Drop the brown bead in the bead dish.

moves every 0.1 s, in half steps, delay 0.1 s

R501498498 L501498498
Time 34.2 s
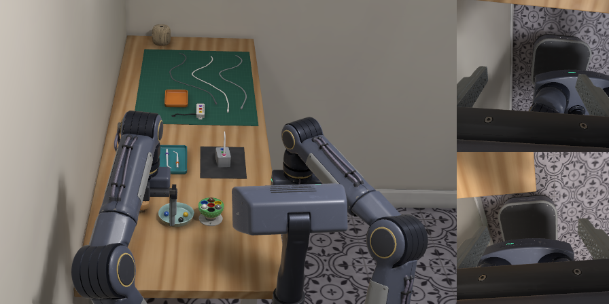C531 R552762602500600500600500504110e595723540 L469749578500600500600500504110e459722507

R501496498 L501496498
R501488498e500488500 L501488498e500488500
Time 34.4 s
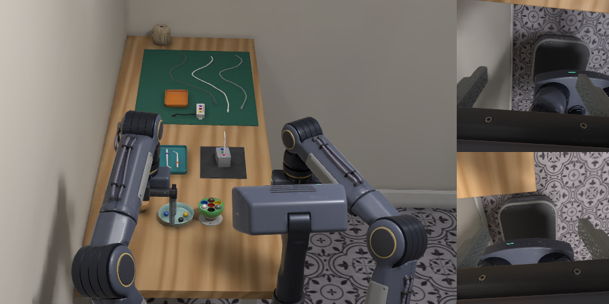C531 R552762602500600500600500504110e595723540 L469748578500600500600500504110e459722507

R501476498e500476500 L502476497e500476500
R501466498e500466500 L502466497e500466500
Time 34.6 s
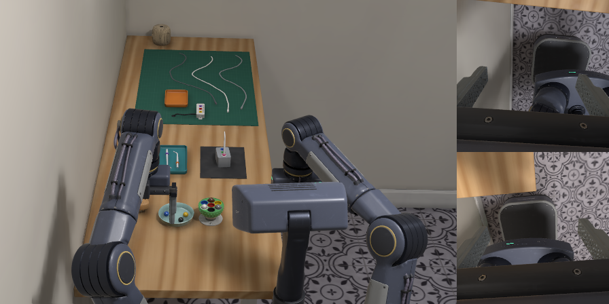C531 R552760602500600500600500504110e595723540 L469747578500600500600500504110e459721508

R501458498e500462500 L501458498e501462503
R499450497e499460502 L501450498e501458505
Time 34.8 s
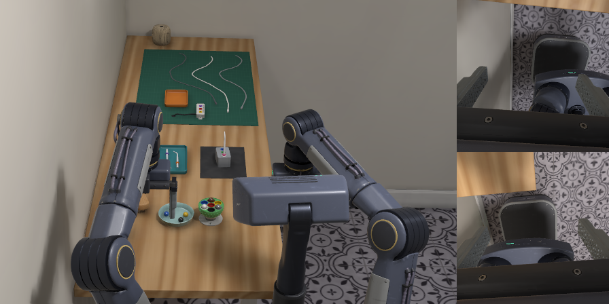C531 R552756602500600500600500504110e595719540 L469743578500600500600500504110e459718507

R499448497e496460502 L501448498e501460505
R502456497e497460501 L501454498e501460503
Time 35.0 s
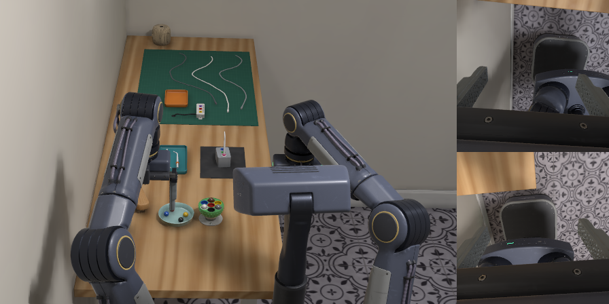C531 R551751602500600500600500504110e595714540 L469737578500600500600500504110e460713508

R502460497e500460500 L501458498e500460500
R501458498e502460501 L502458497e500460500
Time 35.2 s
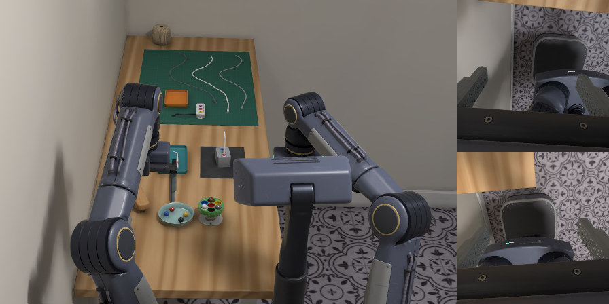C531 R551746602500600500600500504110e594710540 L469732578500600500600500504110e460709508

R501460498e500460500 L502462497e498460499
R501460498e500458500 L501460498e500460500
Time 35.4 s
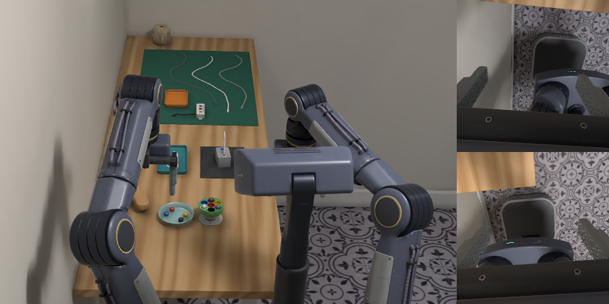C531 R551741602500600500600500504110e594706540 L469728578500600500600500504110e460704508

R501458498e500460500 L499458497e500460500
R503460499e500460500 L501460498e500460500
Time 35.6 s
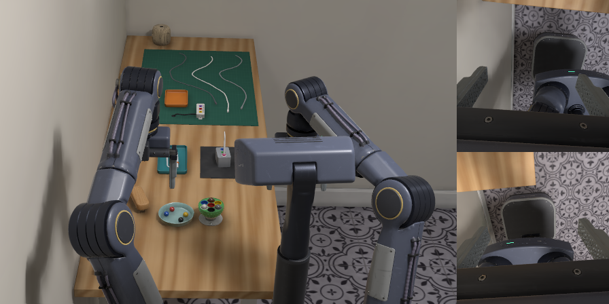C531 R551737602500600500600500504110e594701540 L469723578500600500600500504110e459699508

R502460497e500460500 L501460498e500460500
R502458497e500460500 L502458497e500460500
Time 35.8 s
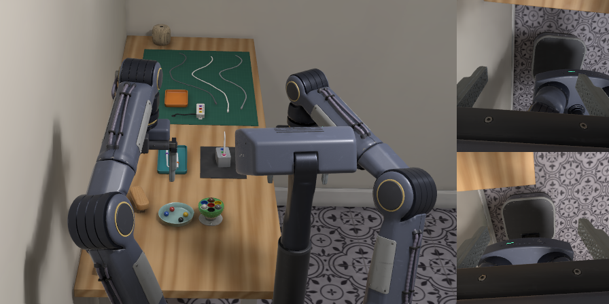C531 R552733602500600500600500504110e594696540 L469719578500600500600500504110e459695508

R501460498e500460500 L502458497e500460500
R501456498e499458502 L501456498e500458500
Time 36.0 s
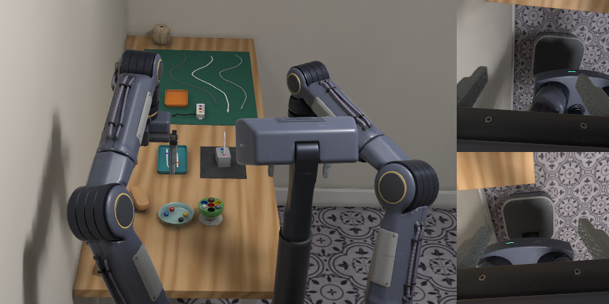C531 R552728602500600500600500504110e594692540 L469714578500600500600500504110e459691508

R501456498e502458501 L501456498e500458500
R501458498e502458501 L501458498e500458500
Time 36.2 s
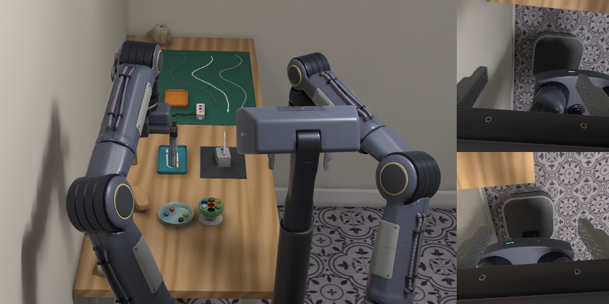C531 R552723602500600500600500504110e594687540 L469710578500600500600500504110e459686508

R502458497e500458500 L502458497e500458500
R500460496e500458500 L502460497e500458500
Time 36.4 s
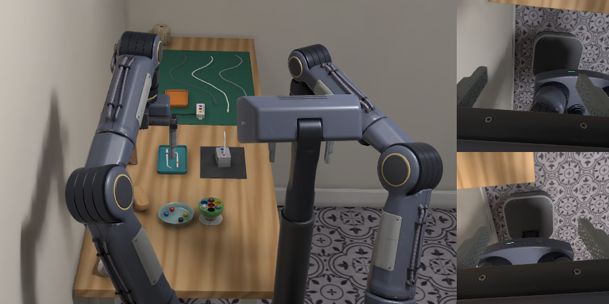C531 R552719602500600500600500504110e595683540 L469705578500600500600500504110e459681508

R499466497e501458498 L502464497e499458497
R501476498e503466499 L501476498e500466496
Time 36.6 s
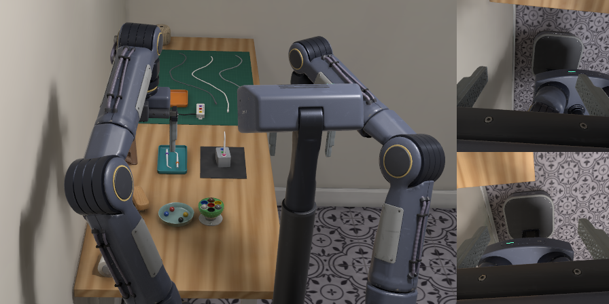C531 R551715602500600500600500504110e595678540 L469701578500600500600500504110e459677508

R502486497e503482499 L501488498e501482498
hold
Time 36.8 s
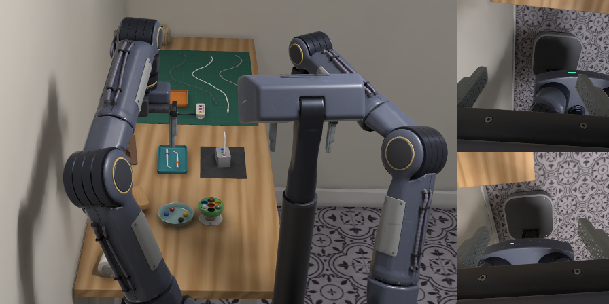C531 R551713602500600500600500504110e595674540 L469699578500600500600500504110e459673507

R501498498
hold
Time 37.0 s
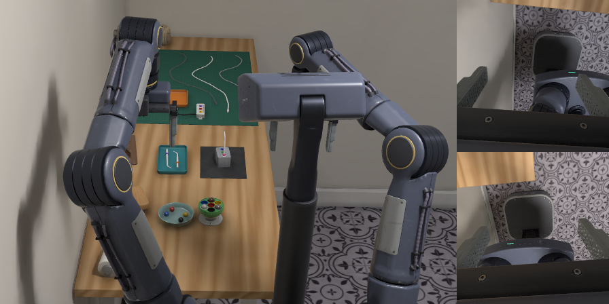C531 R552712602500600500600500504110e595673540 L469699578500600500600500504110e459672507

hold
L503500499500500500460
L507510511502500501460
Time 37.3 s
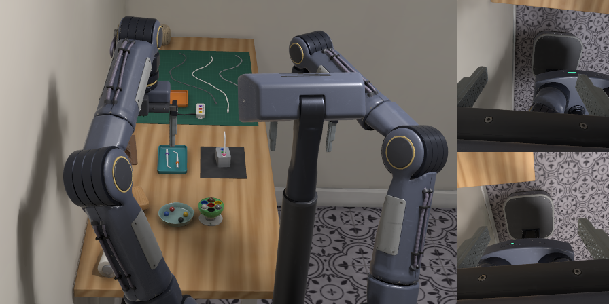C531 R551713602500600500600500504110e595673540 L469699578500600500600500504110e459672507

L513524529504502500460
L519538546504502500500
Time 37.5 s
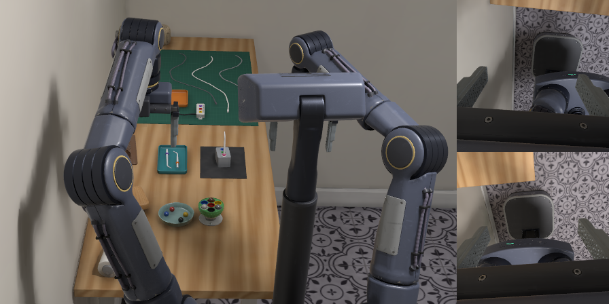C531 R551712602500600500600500504110e595673540 L470701580500600501600500504110e460672508

L524548558505502499500
L530556568507502500460
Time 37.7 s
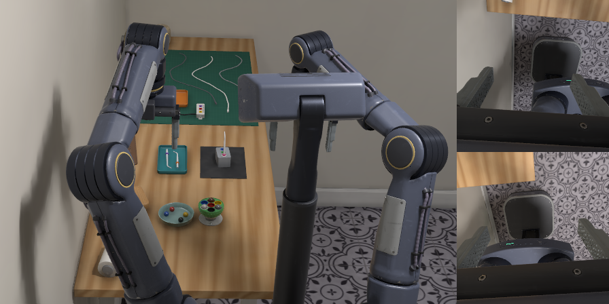C531 R551712602500600500600500504110e595673540 L472706586500600502600500503089e460672511

L530558571507502500460
L530560571507504500460
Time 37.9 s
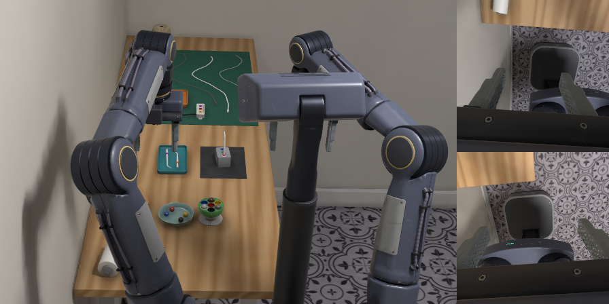C531 R551712602500600500600500504110e595673540 L475712594500600504600500502060e461672515

L529562573507502500469
L530560571507502500500
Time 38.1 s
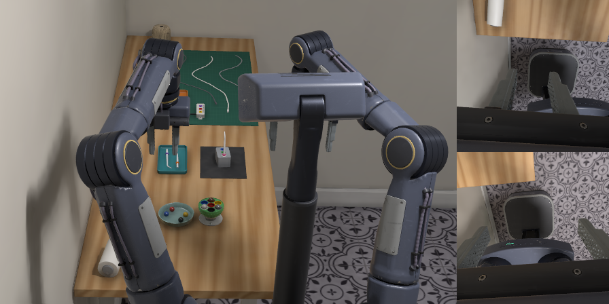C531 R551712602500600500600500504110e595673540 L478719602500600507600500501031e462673521

L531564574507502500500
L529562573507502500500
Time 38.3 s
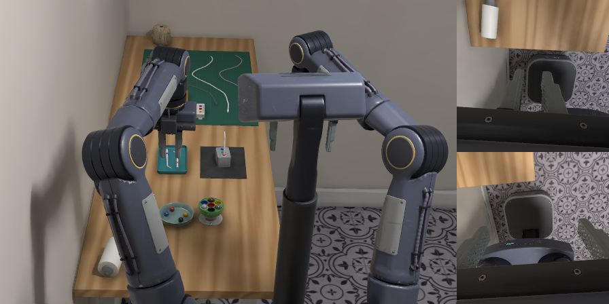C531 R551712602500600500600500504110e595673540 L482726611501600509600499500022e463674528

L528562572507502500500
L529562570509504501500
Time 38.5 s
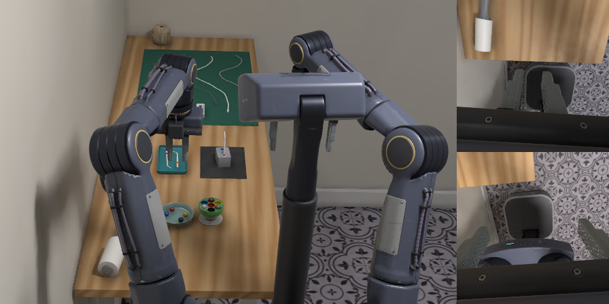C531 R551712602500600500600500504110e595673540 L485733619501599511600499499022e465676535

L529562570509504501500
L528562572507502500500
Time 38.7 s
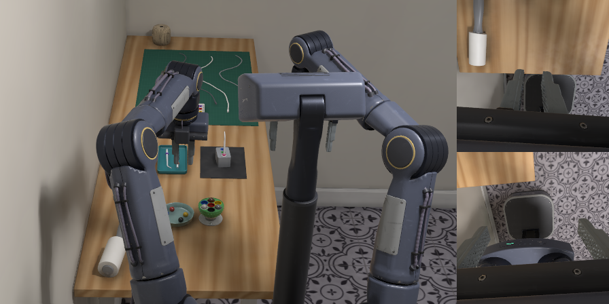C531 R551712602500600500600500504110e595673540 L488741627501599513600500498022e467679542

L528564572507502500500
L528564572507502500500e516544565
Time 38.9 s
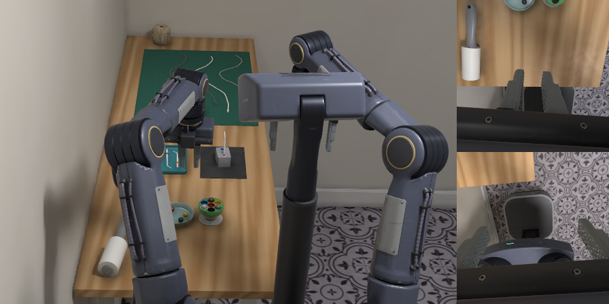C531 R552712602500600500600500504110e595673540 L491748635501599515600499497022e469682549

L529564570507502500500
L527564569507502500500
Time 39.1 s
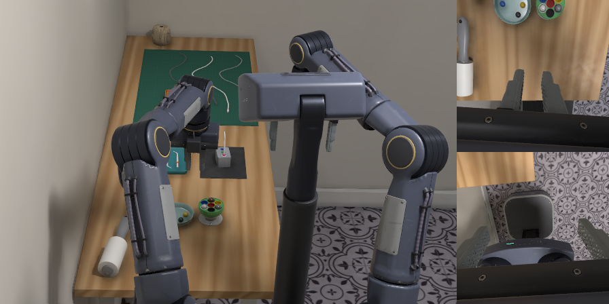C531 R552712602500600500600500504110e595673540 L494755643501598517600499496022e471687556

L527566569507504500500
L526568571509504501500
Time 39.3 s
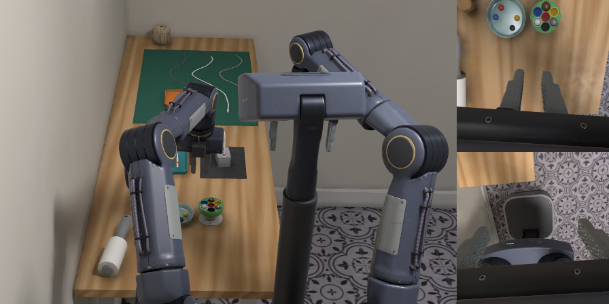C531 R552712602500600500600500504110e595673539 L497763651502598519600499495022e474693563

L524568570509502501500
L523566564507502500500
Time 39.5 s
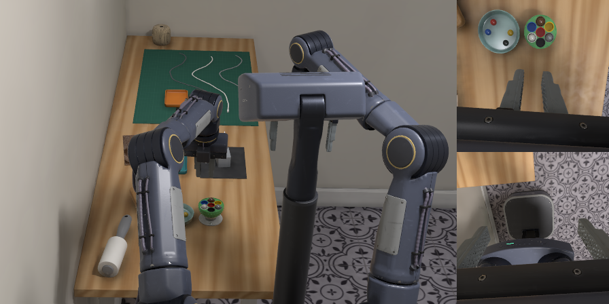C531 R552712602500600500600500504110e595673539 L500771659502598522600499494022e477699570

L521564559507502500500
L516556548509502501500
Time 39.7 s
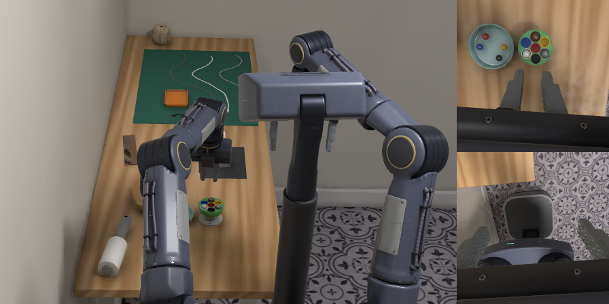C531 R552712602500600500600500504110e595673539 L502778666502597524600499493022e480707575

L512546539507504500500
L507532525507502500500
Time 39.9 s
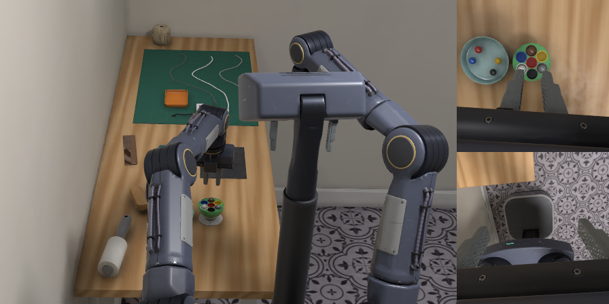C531 R552712602500600500600500504110e595673539 L504785671502596526600500492022e483714580

L504520514
L501510505
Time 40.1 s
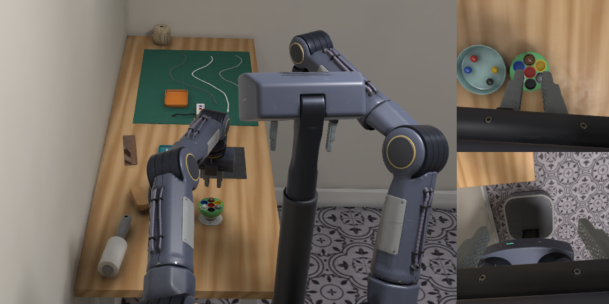C531 R552712602500600500600500504110e595673539 L504788674503596528600500492022e484718581

hold
hold
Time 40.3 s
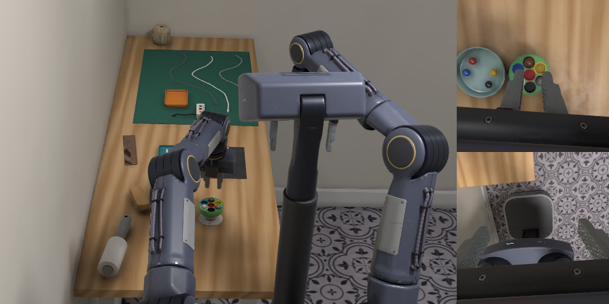C531 R552712602500600500600500504110e595673539 L505789675503596529600500492022e485719582

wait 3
L500496496
hold
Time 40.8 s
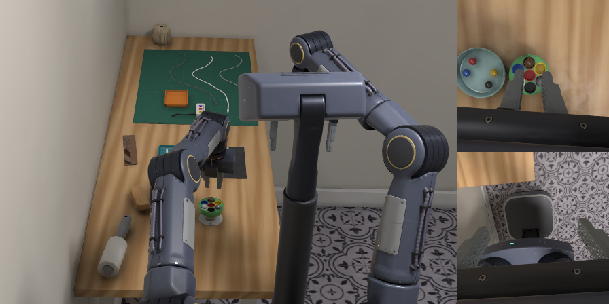C531 R552712602500600500600500504110e595673539 L505789675503596529600500492022e485719582

L500496496
L500496496500502500500
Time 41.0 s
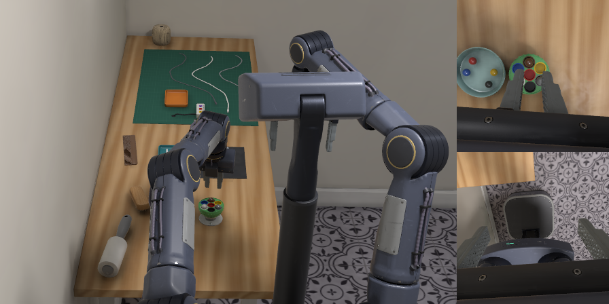C531 R552712602500600500600500504110e595673539 L505789674503596529600500492022e485719582

hold
L498502499
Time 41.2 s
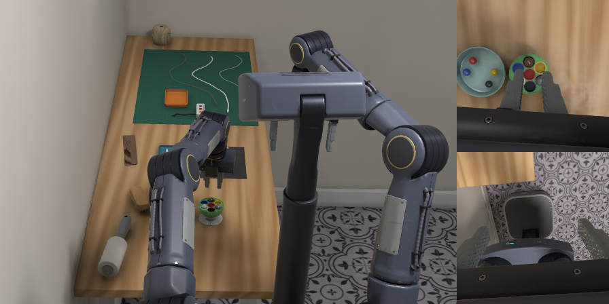C531 R552712602500600500600500504110e595673539 L505788674503596529600500491022e484719582

L496512502
L496524507
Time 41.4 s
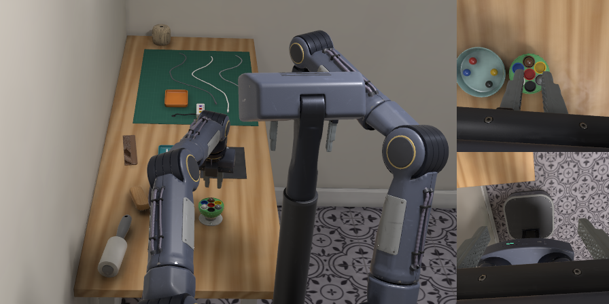C531 R552712602500600500600500504110e595673539 L504789674503596529600500491022e484719582

L495536509
L497542510
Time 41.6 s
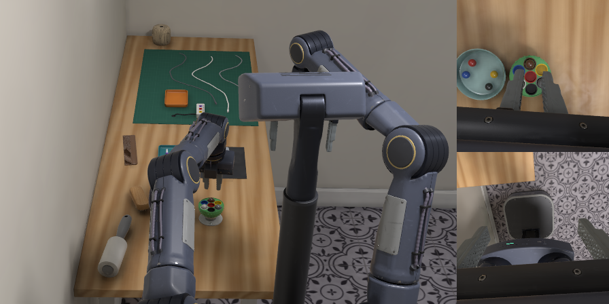C531 R552712602500600500600500504110e595673539 L504791675503596529600500491022e485721583

L497536510
L499530509
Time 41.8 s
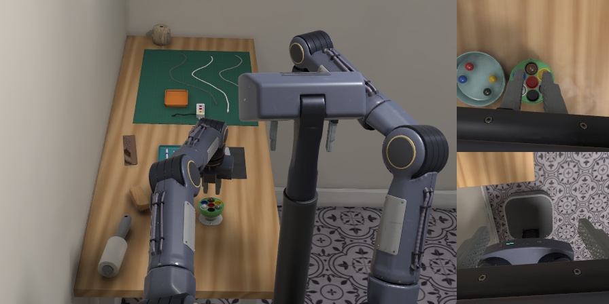C531 R552712602500600500600500504110e595673539 L504796677503596529600500491022e485725584

L500522504
L502516501
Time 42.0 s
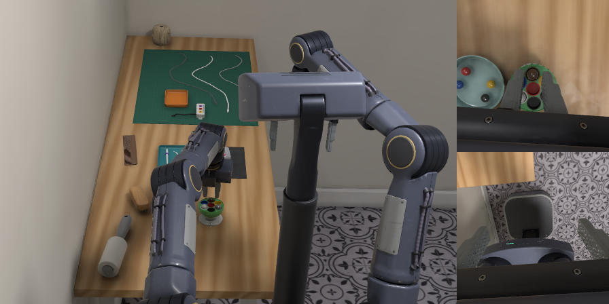C531 R552712602500600500600500504110e595673539 L503800678503596529600500491022e486729586

L500508500
L500504500
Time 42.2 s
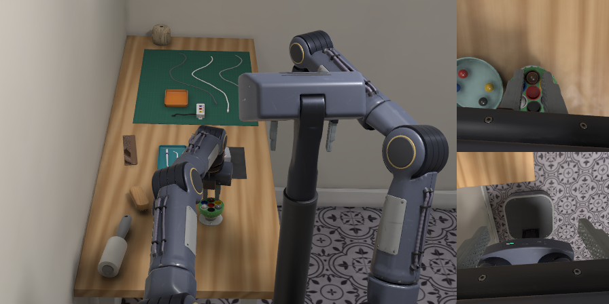C531 R552712602500600500600500504110e595673539 L503802678503596529600500491022e486730586

hold
hold
